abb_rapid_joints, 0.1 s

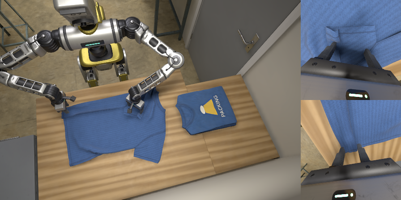R joints 78 71 -97 134 -110 78 -25, 314 -253 102, 7 0 -100, 100 1 7, 39. L joints 81 43 -114 113 -113 62 31, 372 156 18, 7 -5 -100, -72 -69 -2, 86. Torso joints 441. Base. Camera 804 125 1223, -36 11 -93, 22 97 3
T_ROB_R: MoveAbsJ [78.0,71.4,-97.4,134.1,-109.8,77.9,-25.3], vmax, fine, tool0;
T_ROB_R: g_MoveTo 39.0;
T_ROB_L: MoveAbsJ [81.1,43.2,-114.2,113.4,-113.1,61.7,31.3], vmax, fine, tool0;
T_ROB_L: g_MoveTo 86.4;
Set_torso [441.1];
Set_base [0.0,0.0,0.0];

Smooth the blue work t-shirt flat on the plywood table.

T_ROB_R: MoveAbsJ [78.1,71.4,-97.3,134.1,-109.7,78.0,-25.3], vmax, fine, tool0;
T_ROB_L: MoveAbsJ [81.0,43.6,-114.3,112.4,-112.9,61.1,30.1], vmax, fine, tool0;
T_ROB_L: g_MoveTo 94.3;
Set_base [-0.1,0.0,0.0];
